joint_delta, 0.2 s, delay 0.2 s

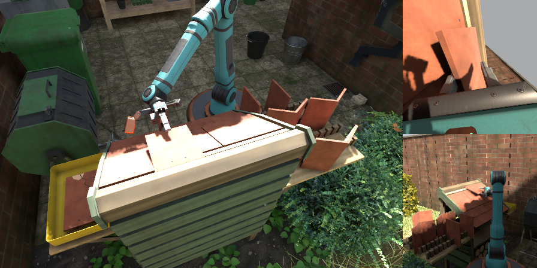R joints 7 4 117 108 63 -36, 778 104 984, 62 78 0, 0 0 100, 48. Base. Camera 1204 502 1630, -57 -34 -75, -51 86 0

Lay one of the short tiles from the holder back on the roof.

R506484479325427622504 B500500500
